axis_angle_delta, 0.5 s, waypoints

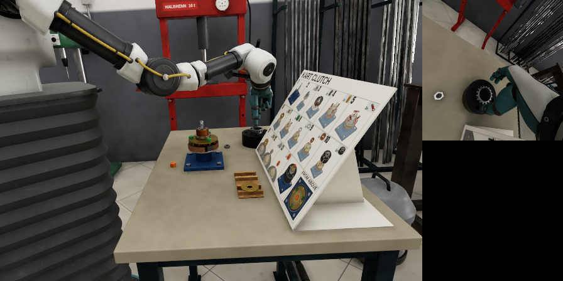R 642 -198 945, -1 0 -100, 73 69 0, 66, tips 15 6 125, 24 87 126, 6 87 125, -10 40 66, -22 39 59. Base. Camera -20 -848 1185, 55 77 -32, 81 -59 -5

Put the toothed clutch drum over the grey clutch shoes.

position: -0.1 -0.1 -3.7; rotation: -0.45 -0.79 -0.43 0.2; thumb: 0.0 -0.1 0.0; index: 0.0 0.0 0.0; middle: 0.0 0.0 0.0; ring: 0.0 0.0 0.0; little: 0.0 0.0 0.0
base: 0.0 0.0 0.0
